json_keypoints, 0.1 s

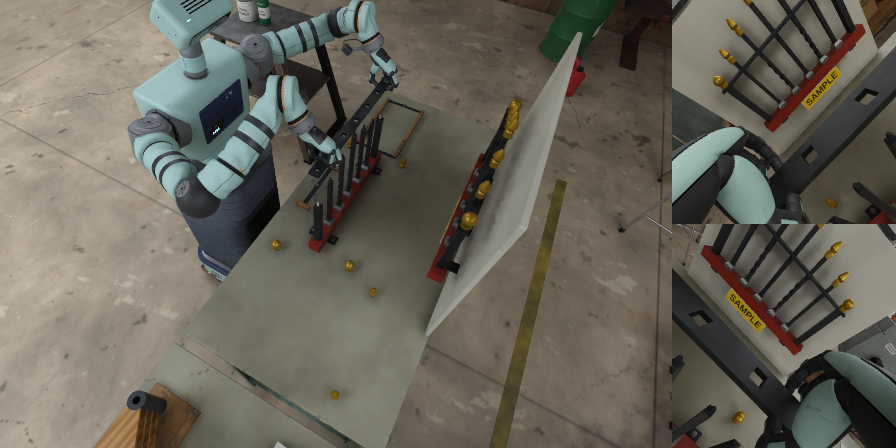R 505 -84 351, 0 0 -100, 100 -1 0, 14, tips 16 20 91, 16 57 92, 5 38 52. L 505 267 352, 0 -1 -100, -100 0 0, 14, tips 14 -20 91, 14 -57 91, 5 -38 53. Base. Camera 802 -618 1015, -23 49 -84, 88 48 4
{"right": {"points": [504.6, -84.1, 471.1, 487.8, -84.3, 351.1, 521.8, -84.6, 351.1], "thumb": [15.6, 20.4, 90.8], "index": [15.6, 56.5, 91.7], "middle": [5.2, 37.7, 52.5]}, "left": {"points": [505.1, 268.4, 472.1, 488.0, 267.3, 352.1, 522.2, 267.3, 352.1], "thumb": [13.7, -20.4, 90.7], "index": [14.3, -56.6, 91.4], "middle": [5.4, -37.9, 52.8]}, "base": [0.0, 0.0, 0.000]}

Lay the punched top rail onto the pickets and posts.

{"right": {"points": [504.4, -82.3, 458.0, 494.2, -82.5, 338.0, 514.6, -82.7, 338.0], "thumb": [16.7, 35.3, 83.9], "index": [17.5, 40.4, 83.6], "middle": [5.2, 37.2, 53.2]}, "left": {"points": [504.1, 268.9, 459.3, 493.9, 268.1, 339.3, 514.1, 268.1, 339.3], "thumb": [14.9, -34.6, 84.7], "index": [17.1, -41.1, 83.3], "middle": [5.4, -37.4, 53.5]}, "base": [-0.1, 0.1, 0.000]}
